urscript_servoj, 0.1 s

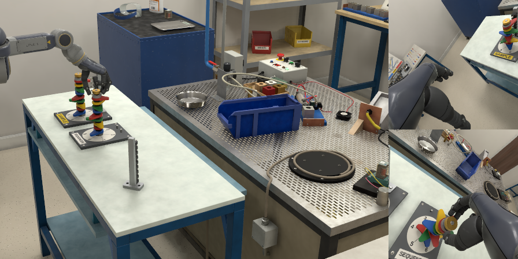R joints -25 83 89 83 -90 -54 11, 543 -431 189, 0 1 -100, 39 -92 -1, 35, tips 15 22 124, 24 72 125, 6 72 125, -9 40 65, -21 39 59. L joints 7 105 -81 89 -112 94 -100, 492 -49 342, 0 0 -100, -100 0 0, 96, tips 15 12 123, 21 -106 124, 4 -106 125, -13 -107 122, -28 -104 102. Torso joints 648. Base. Camera -1335 -691 886, 91 -5 -41, -5 -100 2
servoj([-0.4314, 1.4524, 1.5543, 1.4525, -1.5648, -0.9418, 0.1924]) # right
rq_move(162) # right
set_thumb([0.015, 0.022, 0.124]) # right
set_index([0.024, 0.072, 0.125]) # right
set_middle([0.006, 0.072, 0.125]) # right
set_ring([-0.009, 0.040, 0.065]) # right
set_little([-0.021, 0.039, 0.059]) # right
servoj([0.1156, 1.8387, -1.4113, 1.5504, -1.9477, 1.6436, -1.7400]) # left
rq_move(0) # left
set_thumb([0.015, 0.012, 0.123]) # left
set_index([0.021, -0.106, 0.124]) # left
set_middle([0.004, -0.106, 0.125]) # left
set_ring([-0.013, -0.107, 0.122]) # left
set_little([-0.028, -0.104, 0.102]) # left
set_torso([0.648])
set_base([0.000, 0.000, 0.0000])

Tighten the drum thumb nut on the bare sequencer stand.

servoj([-0.4082, 1.4468, 1.5612, 1.5415, -1.2565, -0.9530, -0.3230]) # right
rq_move(186) # right
set_thumb([0.015, 0.026, 0.124]) # right
set_index([0.024, 0.067, 0.125]) # right
set_middle([0.006, 0.067, 0.125]) # right
set_ring([-0.009, 0.040, 0.066]) # right
set_little([-0.021, 0.039, 0.060]) # right
set_base([0.000, 0.000, 0.0002])
